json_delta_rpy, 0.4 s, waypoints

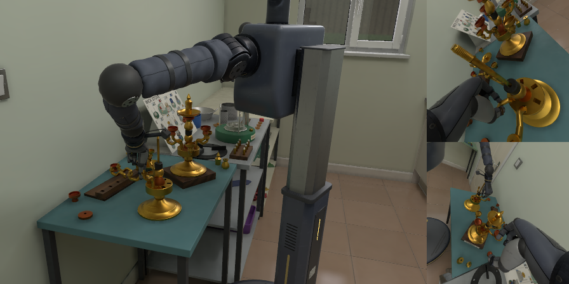R 373 -177 412, 0 0 -100, 28 96 0, 25, tips 15 19 124, 15 74 125, 6 44 74, -10 40 66, -21 40 59. L 353 309 137, -3 8 -100, -67 74 8, 1, tips 15 -35 124, 16 -56 126, 7 -45 63, -10 -42 56, -22 -42 51. Base. Camera -552 1018 656, 60 -73 -33, -76 -65 3

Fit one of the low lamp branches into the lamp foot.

{"right": {"position": {"x": 0.4, "y": 0.1, "z": 0.0}, "grip": 0.25, "thumb": {"thumb_x": -0.1, "thumb_y": -0.1, "thumb_z": 0.0}, "index": {"index_x": -0.1, "index_y": -0.1, "index_z": 0.0}, "middle": {"middle_x": 0.0, "middle_y": -0.3, "middle_z": -0.6}, "ring": {"ring_x": -0.1, "ring_y": 0.0, "ring_z": -0.3}, "little": {"little_x": 0.3, "little_y": 0.0, "little_z": 0.2}}, "left": {"position": {"x": 0.4, "y": 0.2, "z": -9.9}, "rotation": {"roll": 0.1, "pitch": 0.0, "yaw": 0.0}, "grip": 0.00, "thumb": {"thumb_x": 0.8, "thumb_y": -1.5, "thumb_z": -0.5}, "index": {"index_x": 0.6, "index_y": 1.3, "index_z": -0.4}, "middle": {"middle_x": 0.0, "middle_y": 0.1, "middle_z": -0.2}, "ring": {"ring_x": 0.0, "ring_y": -0.6, "ring_z": -0.7}, "little": {"little_x": 0.3, "little_y": -0.1, "little_z": 0.1}}}
